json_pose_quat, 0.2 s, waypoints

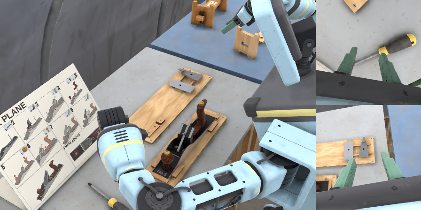R 480 -359 266, 66 8 -75, 12 -99 0, 52. L 491 366 98, -1 -2 -100, -60 80 -1, 46. Base. Camera -51 990 1025, 42 -66 -63, -84 -54 0
{"right": {"position": [0.480, -0.359, 0.266], "rotation": [0.019, -0.933, -0.057, -0.354], "gripper": 0.052}, "left": {"position": [0.491, 0.366, 0.098], "rotation": [0.006, 0.315, -0.949, 0.006], "gripper": 0.046}, "base": [0.000, 0.000, 0.000]}

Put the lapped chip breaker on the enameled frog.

{"right": {"position": [0.479, -0.359, 0.267], "rotation": [0.021, -0.932, -0.059, -0.356]}, "left": {"position": [0.498, 0.335, 0.108], "rotation": [0.009, 0.498, -0.867, 0.008]}}
